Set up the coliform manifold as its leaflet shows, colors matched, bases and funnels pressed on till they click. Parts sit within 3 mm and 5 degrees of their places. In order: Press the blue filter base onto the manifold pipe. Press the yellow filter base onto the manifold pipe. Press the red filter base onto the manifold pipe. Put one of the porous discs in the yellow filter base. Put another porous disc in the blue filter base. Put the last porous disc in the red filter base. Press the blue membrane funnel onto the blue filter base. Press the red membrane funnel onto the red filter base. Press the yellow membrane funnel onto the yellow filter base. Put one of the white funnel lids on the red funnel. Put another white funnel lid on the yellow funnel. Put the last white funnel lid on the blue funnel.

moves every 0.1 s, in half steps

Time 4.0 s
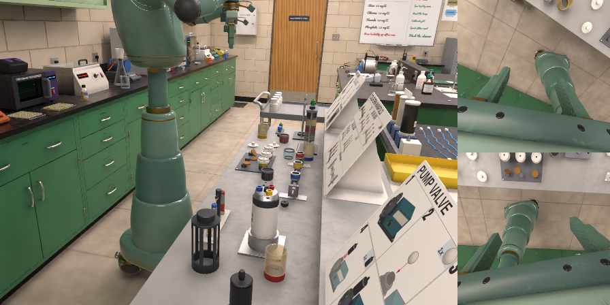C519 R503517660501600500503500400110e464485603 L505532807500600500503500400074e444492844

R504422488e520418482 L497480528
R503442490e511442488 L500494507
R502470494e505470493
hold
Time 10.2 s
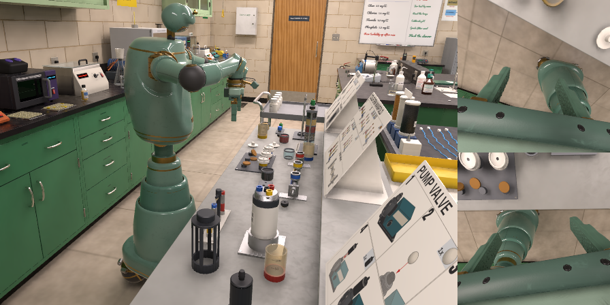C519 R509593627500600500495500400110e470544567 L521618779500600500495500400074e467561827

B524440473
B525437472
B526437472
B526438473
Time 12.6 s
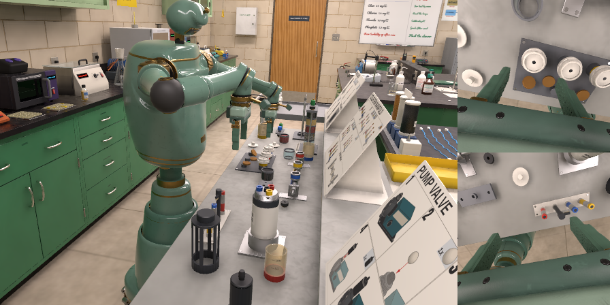C519 R511593542500600500475500403110e461544491 L555631690499600500475500403074e510566745

L499550502
L497528500
hold
hold
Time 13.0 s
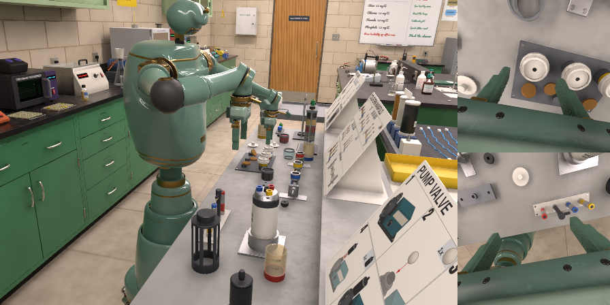C519 R511593542500600500475500403110e461544491 L555638690500600500475500403074e509569744

L500498500
hold
hold
L500498500
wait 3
L500522497
L500546497
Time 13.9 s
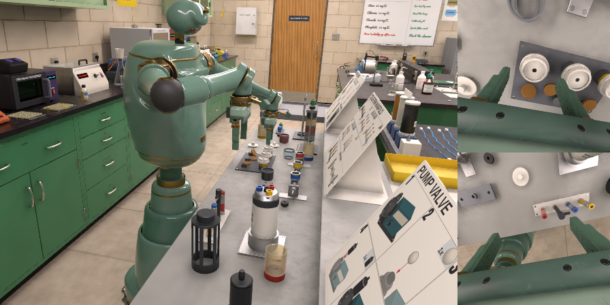C519 R511593542500600500475500403110e461544491 L555640689500600500475500403074e509570744

L500554500
L500550500
L500530500
hold
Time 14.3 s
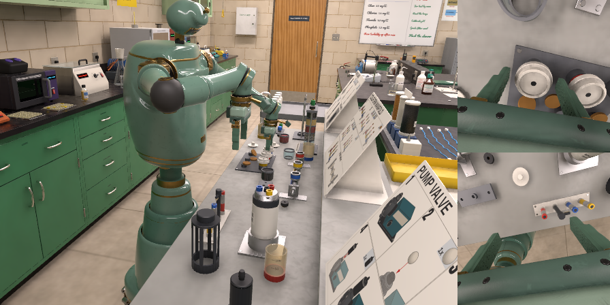C519 R511593542500600500475500403110e461544491 L555650689499600500475500403074e509574742

hold
L500498500498500499460
L500500500500500500460
L499500502500500500460
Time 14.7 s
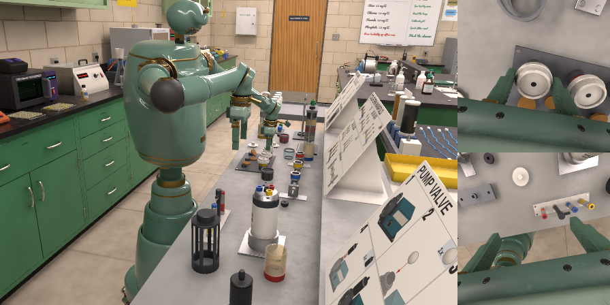C519 R511593542500600500475500403110e461544491 L555650689500600500475500403055e509574742

L500500500500500500490
L500496500500500500490
L500474500500500500490
L500446497
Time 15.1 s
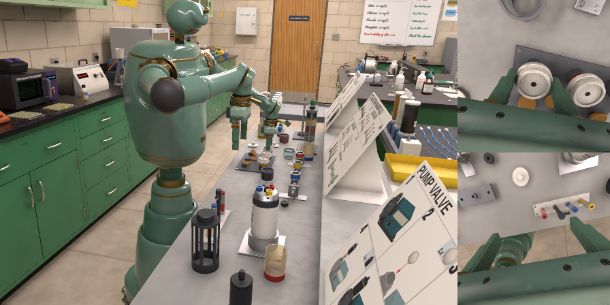C519 R511593542500600500475500403110e461544491 L555648689500600500475500403055e509573742

L501424488
L504414473
L510430445
L514452419
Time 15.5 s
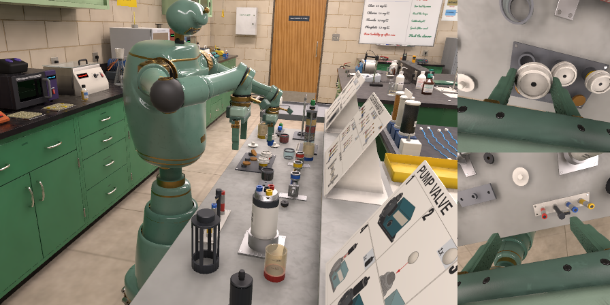C519 R511593542500600500475500403110e461544491 L556631683500600500475500403055e513569741

L515470403
L516484398
L517488397
L517488397
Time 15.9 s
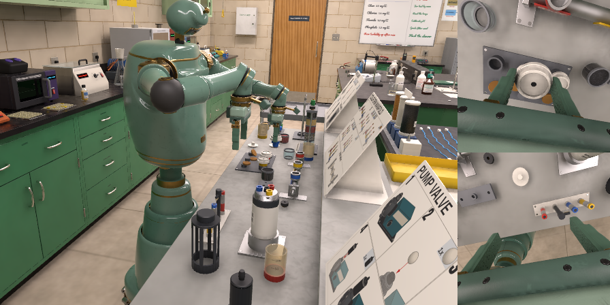C519 R511593542500600500475500403110e461544491 L560627661499600500475500403055e526574725

L515488400
L516488398
L516486398e536506408
L516486396e529504405
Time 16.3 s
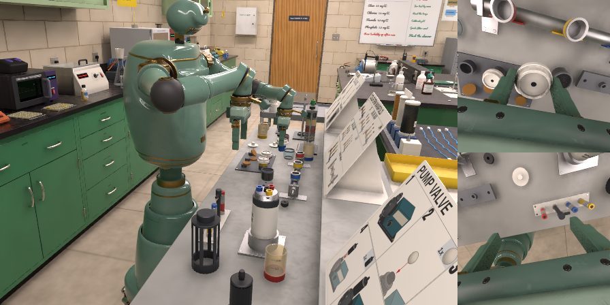C519 R511593542500600500475500403110e461544491 L564624639499600501475500403055e536575705

L516488398e524498404
L516488398e518494402
L516488398
L517488397
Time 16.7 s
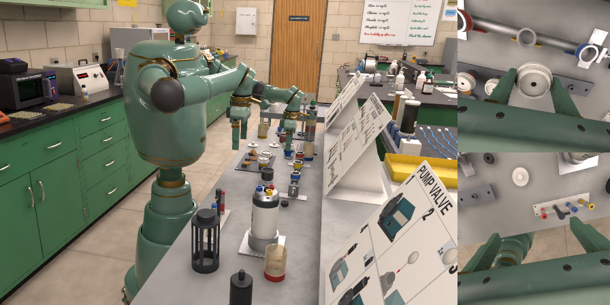C519 R511593542500600500475500403110e461544491 L567622616499600501475501403055e540574683

L516488398
L515488403
L514490419
L510492438
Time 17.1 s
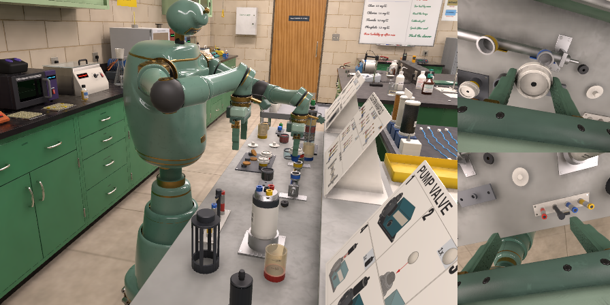C519 R511593542500600500475500403110e461544491 L570619596499600501475501403055e539569660

L504496466
hold
hold
hold
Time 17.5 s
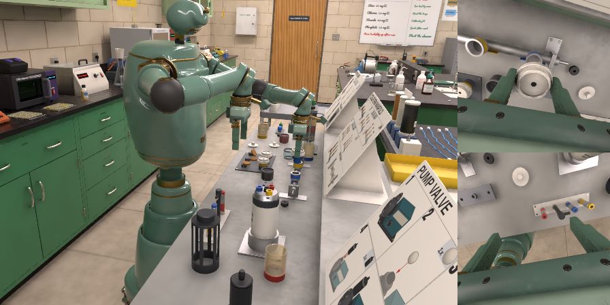C519 R511593542500600500475500403110e461544491 L571619591500600500475500403055e538568656

L500516500
L500534500
L498542499
L497542500
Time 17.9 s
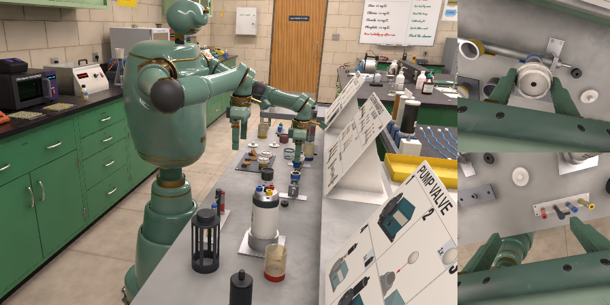C519 R511593542500600500475500403110e461544491 L571625591499600500475500403055e536570655

L499536502
L500532500
L500530500
L499528502
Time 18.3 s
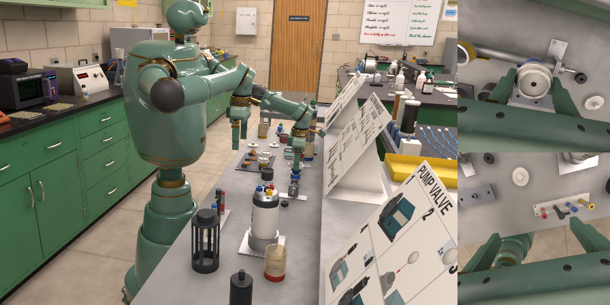C519 R511593542500600500475500403110e461544491 L571633591500600500475500403055e534573653

L499530502
L500524500
L500510500
L502494501
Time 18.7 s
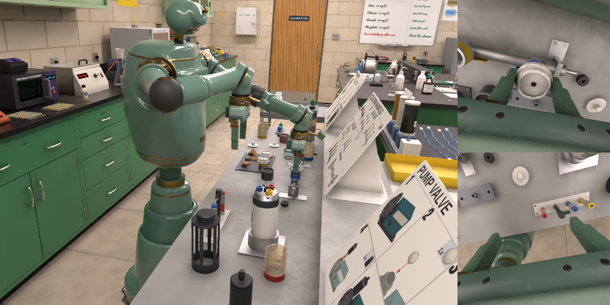C519 R511593542500600500475500403110e461544491 L571635591500600500475500403055e534574653

L500490500
hold
hold
hold
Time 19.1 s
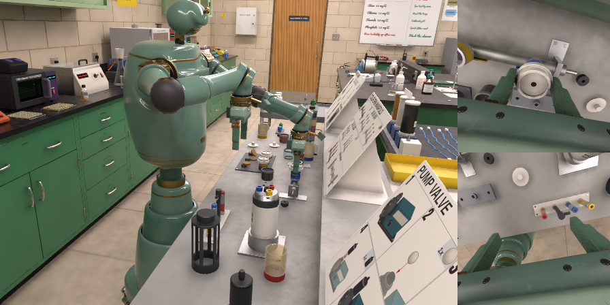C519 R511593542500600500475500403110e461544491 L571635591500600500475500403055e534574653

L500490500501500498516
hold
hold
L499502502500500500500
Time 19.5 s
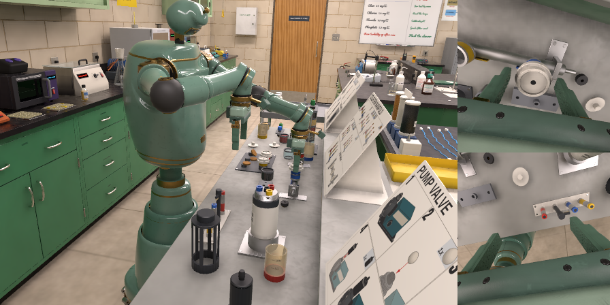C519 R511593542500600500475500403110e461544491 L571633591500600500475500403071e534574653

L499498502
L499476502
L498450503
L490438520
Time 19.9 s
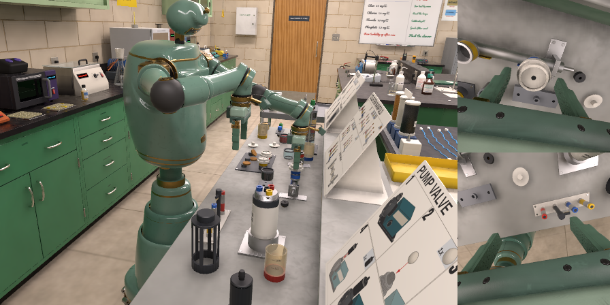C519 R511593542500600500475500403110e461544491 L571628591500600500475500403071e536572655

L480440542
L470472567
L461504585
L455522593
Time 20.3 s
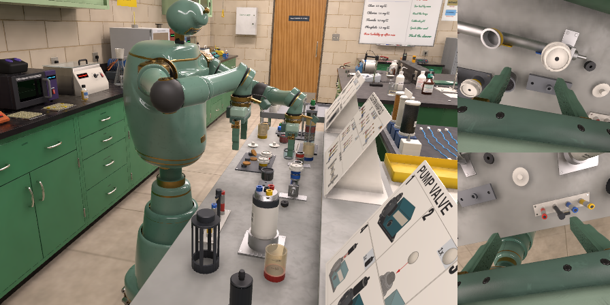C519 R511593542500600500475500403110e461544491 L565622604501600500475500403071e540574673

L454524592500498503503
L455524591
L455522591
L455522591e474518592
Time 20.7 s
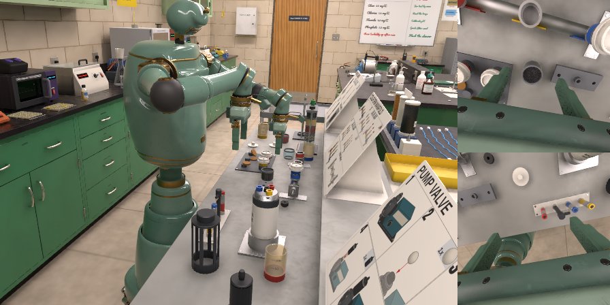C519 R511593542500600500475500403110e461544491 L556627624501600499476500403074e538578695

L457524592
L457524592
L458526586
L467536563
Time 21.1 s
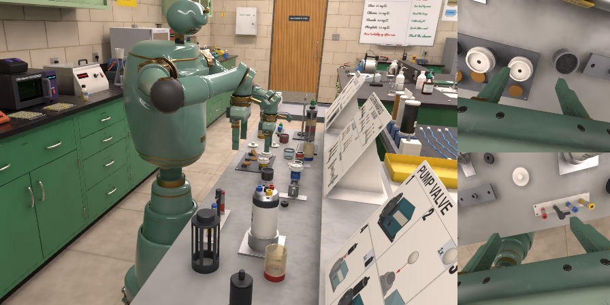C519 R511593542500600500475500403110e461544491 L547632643501600499476500403074e530580714

L480542538
L491528516
hold
hold
